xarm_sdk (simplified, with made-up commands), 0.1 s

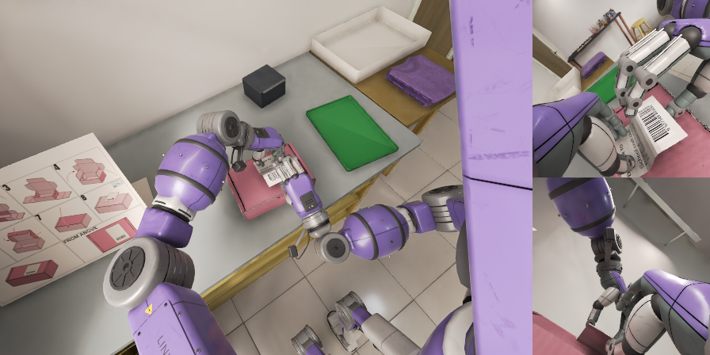R 475 -60 919, 93 -11 -34, 34 -4 94, 44, tips 15 15 124, 22 74 125, 4 74 125, -13 74 121. L 539 -72 886, 7 -2 -100, 11 99 -1, 31, tips 15 -24 125, 21 -68 126, 4 -70 125, -12 -71 122. Base. Camera 212 121 1453, 44 -24 -87, -56 -83 -6
right.set_servo_cartesian([474.6, -60.0, 919.4, 110.1, 0.1, 83.5])
right.set_gripper_position(387)
right.move_thumb(14.8, 15.0, 124.0)
right.move_index(21.5, 73.7, 125.1)
right.move_middle(3.8, 73.8, 125.3)
right.move_ring(-12.6, 74.2, 121.4)
left.set_servo_cartesian([539.0, -71.8, 886.5, -179.6, 4.2, 173.9])
left.set_gripper_position(270)
left.move_thumb(15.0, -23.7, 124.6)
left.move_index(20.8, -68.1, 125.8)
left.move_middle(3.9, -70.3, 125.2)
left.move_ring(-12.2, -70.8, 121.6)
base.move(0.0, 0.0, 0.0)

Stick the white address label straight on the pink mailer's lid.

right.set_servo_cartesian([470.5, -59.7, 919.4, 110.1, 0.1, 83.5])
right.set_gripper_position(349)
right.move_thumb(14.8, 20.0, 124.5)
right.move_index(21.5, 73.8, 125.1)
right.move_middle(3.9, 73.5, 125.5)
right.move_ring(-12.1, 74.4, 122.0)
left.set_servo_cartesian([538.7, -69.6, 878.0, -180.1, 4.0, 173.8])
left.set_gripper_position(334)
left.move_thumb(15.0, -20.8, 125.1)
left.move_index(21.8, -74.7, 126.8)
base.move(0.1, 0.0, 0.0)
